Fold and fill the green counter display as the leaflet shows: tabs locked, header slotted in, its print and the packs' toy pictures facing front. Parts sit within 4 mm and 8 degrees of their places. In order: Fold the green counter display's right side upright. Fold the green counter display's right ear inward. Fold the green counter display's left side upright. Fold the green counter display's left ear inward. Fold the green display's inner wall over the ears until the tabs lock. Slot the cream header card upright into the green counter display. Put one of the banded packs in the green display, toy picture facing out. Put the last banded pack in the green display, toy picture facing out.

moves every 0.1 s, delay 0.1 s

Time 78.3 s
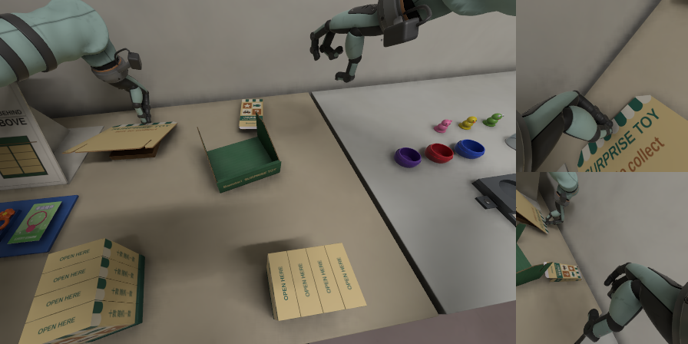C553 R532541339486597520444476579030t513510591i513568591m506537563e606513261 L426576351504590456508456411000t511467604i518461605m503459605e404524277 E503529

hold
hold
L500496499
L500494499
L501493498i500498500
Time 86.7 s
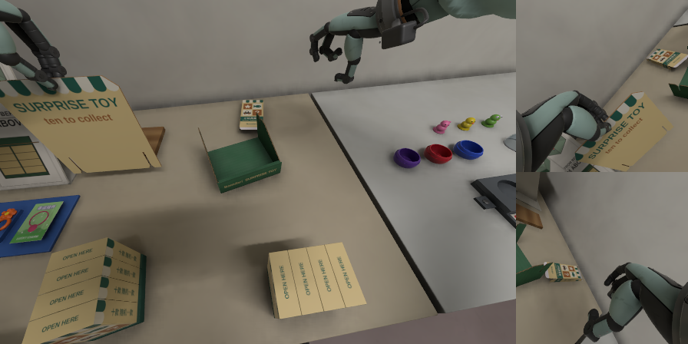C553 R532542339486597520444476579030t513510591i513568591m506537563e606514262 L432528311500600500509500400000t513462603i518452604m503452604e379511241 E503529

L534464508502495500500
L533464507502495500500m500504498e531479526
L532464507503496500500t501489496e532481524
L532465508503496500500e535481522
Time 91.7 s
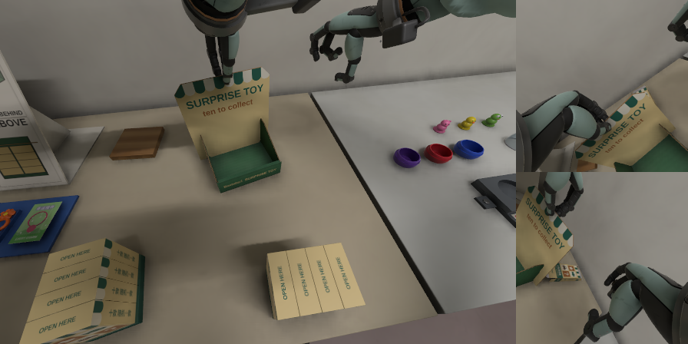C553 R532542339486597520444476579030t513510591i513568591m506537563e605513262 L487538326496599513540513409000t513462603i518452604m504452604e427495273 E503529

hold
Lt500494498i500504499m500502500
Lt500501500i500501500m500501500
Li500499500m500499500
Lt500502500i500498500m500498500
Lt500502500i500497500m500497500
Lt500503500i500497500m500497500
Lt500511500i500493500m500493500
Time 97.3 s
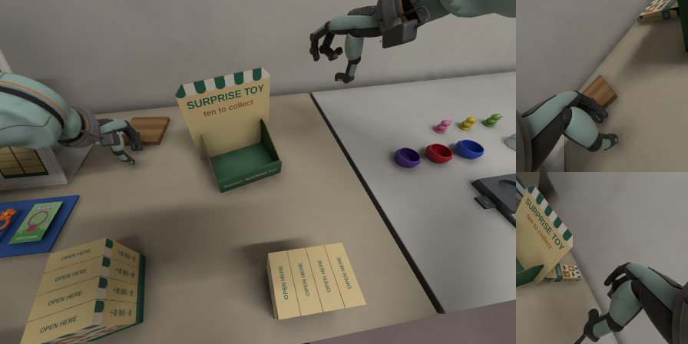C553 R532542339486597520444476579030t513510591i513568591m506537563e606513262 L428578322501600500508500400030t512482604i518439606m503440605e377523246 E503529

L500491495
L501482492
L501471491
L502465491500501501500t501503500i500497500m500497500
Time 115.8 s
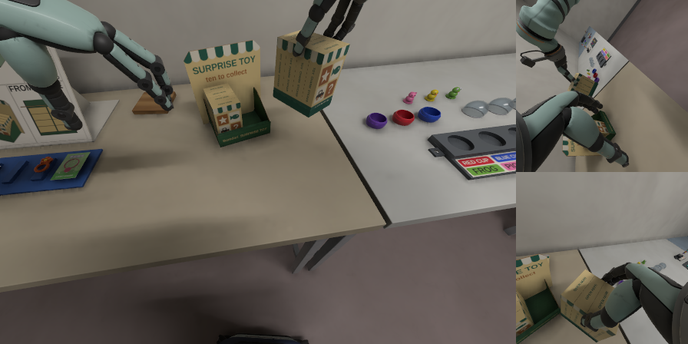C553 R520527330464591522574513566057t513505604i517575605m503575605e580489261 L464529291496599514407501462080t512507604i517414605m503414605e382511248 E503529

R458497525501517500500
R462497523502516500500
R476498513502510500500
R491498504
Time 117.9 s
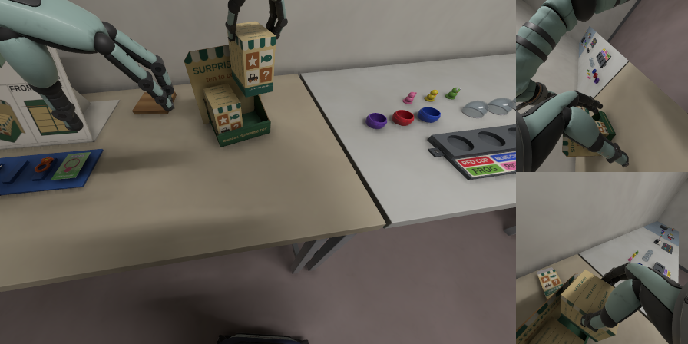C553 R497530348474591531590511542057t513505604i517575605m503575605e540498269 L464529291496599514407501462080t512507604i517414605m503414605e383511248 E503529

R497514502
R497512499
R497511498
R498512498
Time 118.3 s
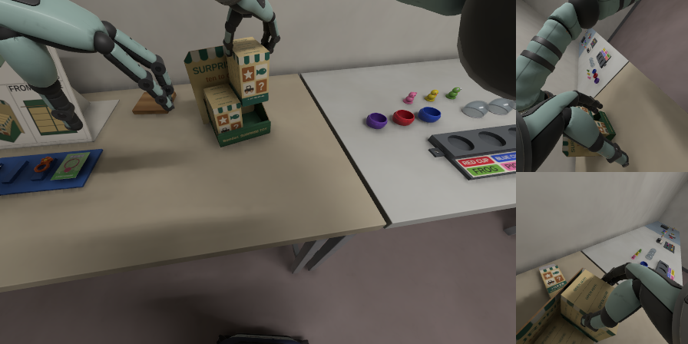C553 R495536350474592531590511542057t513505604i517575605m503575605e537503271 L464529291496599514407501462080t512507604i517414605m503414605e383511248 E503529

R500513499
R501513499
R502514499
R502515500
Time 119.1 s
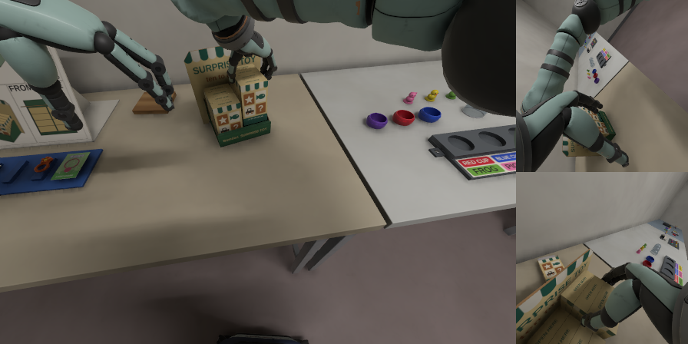C553 R495550350474592531590511542057t513505604i517575605m503575605e539506274 L464529291496599514407501462080t512507604i517414605m503414605e383511248 E503529

R502510499
R502510499
R502505499
hold
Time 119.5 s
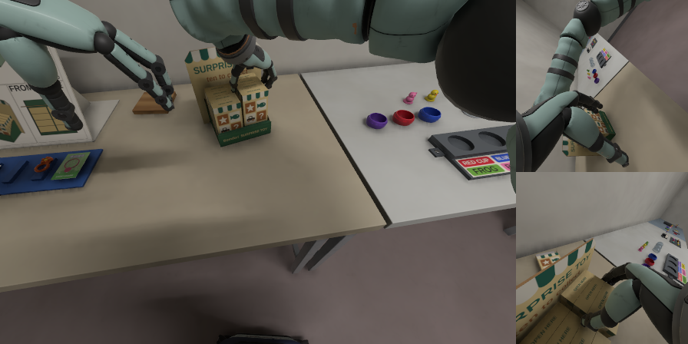C553 R496555351474591531590511542057t513505604i517575605m503574605e540508275 L464529291496599514407501462080t512507604i517414605m503414605e383511248 E503529

R501500499
hold
R501498499
hold
hold
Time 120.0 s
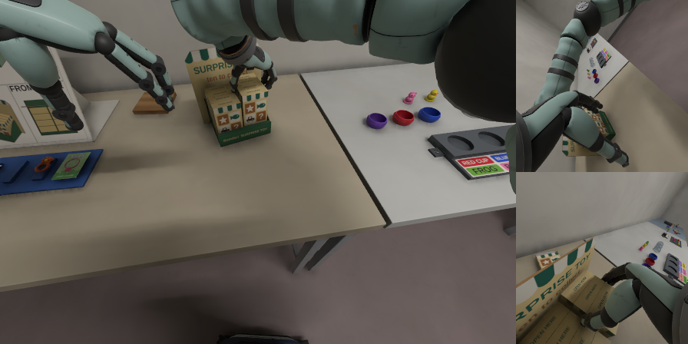C553 R496555351474591531590511542057t513505604i517575605m503574605e540509276 L464529291496599514407501462080t512507604i517414605m503414605e383511248 E503529

hold
R501499498t501508500i500496501m500496500
Rt500503500i500499500m500498500
Rt500499500i500501500m500501500
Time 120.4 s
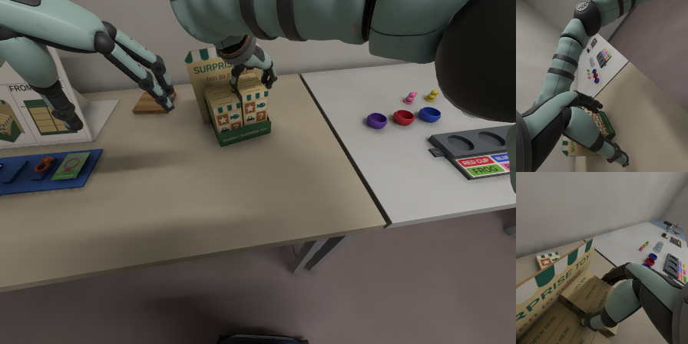C553 R496555351474591531590511542057t513505604i517575605m503575605e540508276 L464529291496599514407501462080t512507604i517414605m503414605e383511248 E503529

Rm500501500
Rt500498500i500502500m500502500
Rt500498500i500502500m500502500
Rt499495500i500504500m500504500
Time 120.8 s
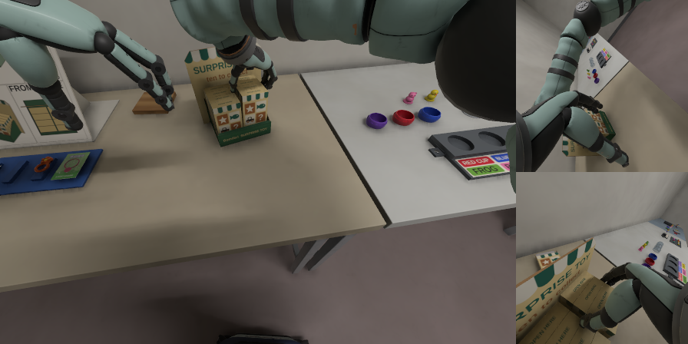C553 R496555351474592531590511542061t513503604i517577605m503576605e540508275 L464529291496599514407501462080t512507604i517414605m503414605e383511248 E503529

Rt499491500i500506500m500506500
Rt499491500
Rt500496500
Rt500501500
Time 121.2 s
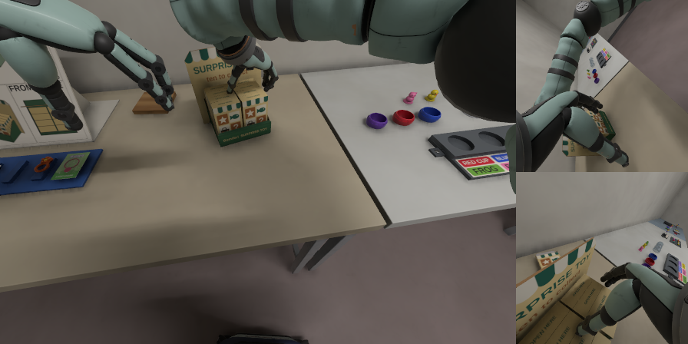C553 R495555351474592531590511542076t512494604i518583605m503582605e540508275 L464529291496599514407501462080t512507604i517414605m503414605e383511248 E503529

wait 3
Rt500498500i500501500m500502500
R501493498t500497500i500503500m500503500
R501487498
R501479499i500501500
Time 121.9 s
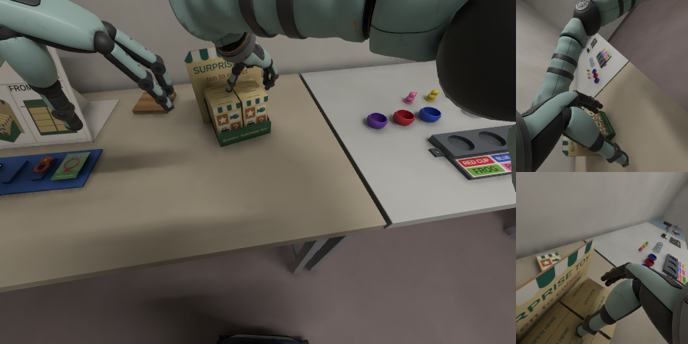C553 R495553351474592531590511542079t513493604i518585605m503584605e540508275 L464529291496599514407501462080t512507604i517414605m503414605e383511248 E503529

R502473498t500499500i500501500m500502500
R505473489t500497499i500503499m500505500
R510476477t500497499m500504500
R513477471
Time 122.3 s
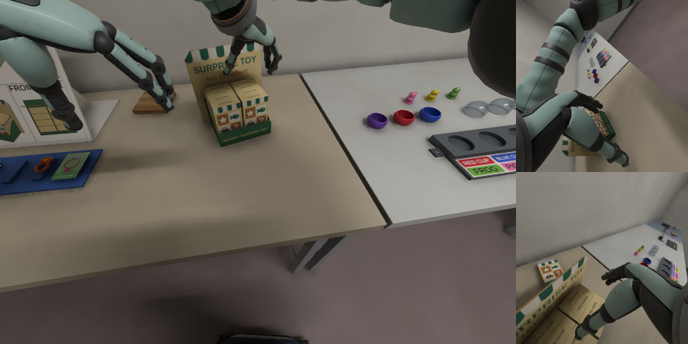C553 R497543348474591531590511542081t512491604i518588605m503588606e541504273 L464529291496599514407501462080t512507604i517414605m503414605e383511248 E503529

R513477470500500500500
R512478471
R511480472
R508486481
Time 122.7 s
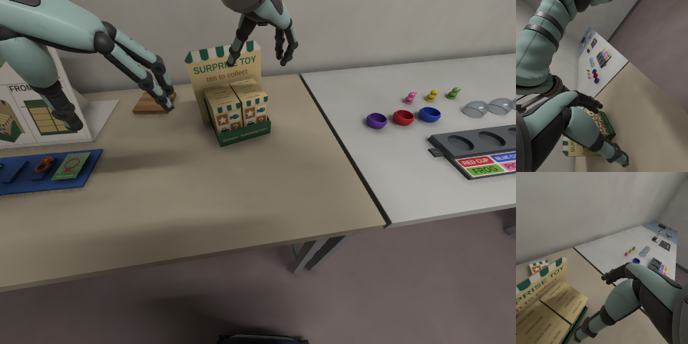C553 R502534336474591532590511543081t512490603i518587605m503589605e551492268 L464529291496599514407501462080t512507604i517414605m503414605e383511248 E503529

R505493491
hold
hold
hold
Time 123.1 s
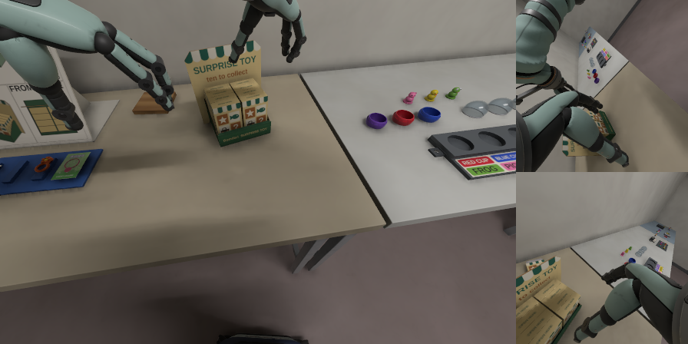C553 R503531332474591531590511542081t512490603i518587605m503589605e554489265 L464529291496599514407501462080t512507604i517414605m503414605e383511248 E503529

hold
hold
hold
hold
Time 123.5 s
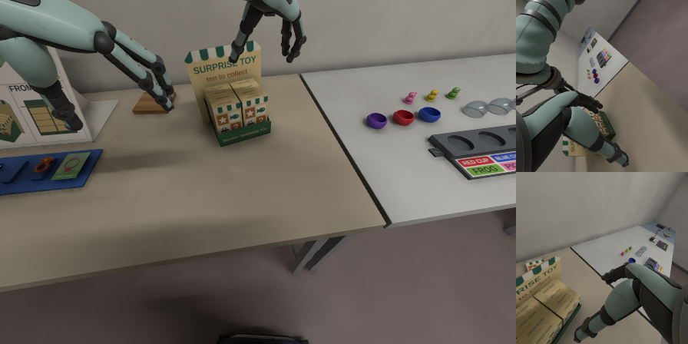C553 R503531332474591531590511542081t512490603i518587605m503589605e554489265 L464529291496599514407501462080t512507604i517414605m503414605e383511248 E503529

hold
hold
hold
hold
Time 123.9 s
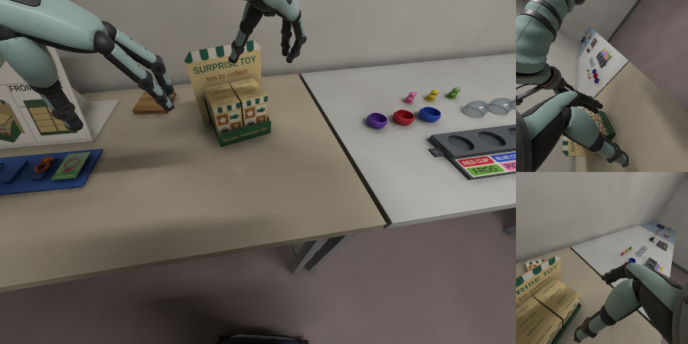C553 R503531332474591531590511542081t512490603i518587605m503589605e554489265 L464529291496599514407501462080t512507604i517414605m503414605e383511248 E503529

done
